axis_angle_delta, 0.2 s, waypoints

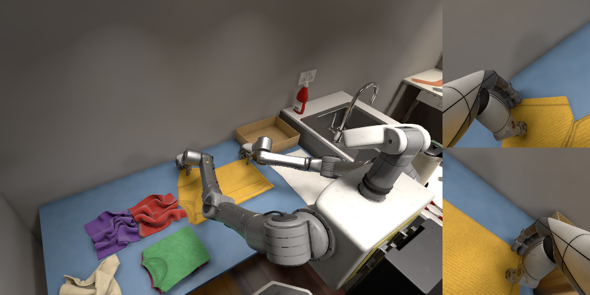R 750 -171 18, 3 0 -100, 100 0 3, 35, tips 14 25 134, 25 76 135, 6 76 135, -12 77 131. L 845 166 17, 3 0 -100, -100 0 -3, 35, tips 14 -25 134, 25 -76 135, 7 -76 136, -11 -77 131. Base. Camera -95 582 1081, 62 -43 -66, -53 -85 5

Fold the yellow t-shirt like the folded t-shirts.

right position: -0.2 0.1 -0.4; gripper: 1.8; thumb: 0.1 1.7 -0.4; index: -0.1 -0.8 -0.2; middle: 0.0 -0.5 -0.1; ring: 0.0 -0.6 0.0
left position: -0.3 -0.1 -0.4; gripper: 1.6; thumb: 0.2 -1.8 -0.4; index: -0.1 0.9 -0.2; middle: -0.1 0.5 -0.2; ring: 0.0 0.6 0.0
base: 0.0 0.0 0.0
